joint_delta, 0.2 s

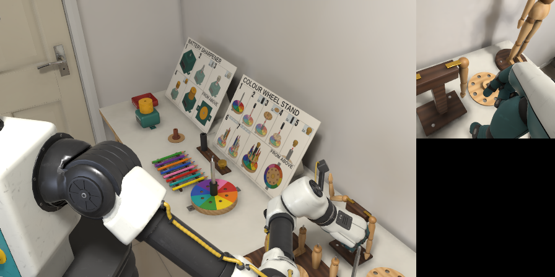R joints -13 52 98 8 -75 122, 376 -595 939, 39 -5 -92, -15 -99 -1, 27, tips 15 17 124, 15 76 126, 6 43 74, -10 40 66, -22 39 60. Torso joints 451. Base. Camera -432 -502 1746, 79 25 -55, 27 -96 -5

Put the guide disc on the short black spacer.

R482515408510618500499t500500500i500500500m500500500r500500500l500500500 B500500500
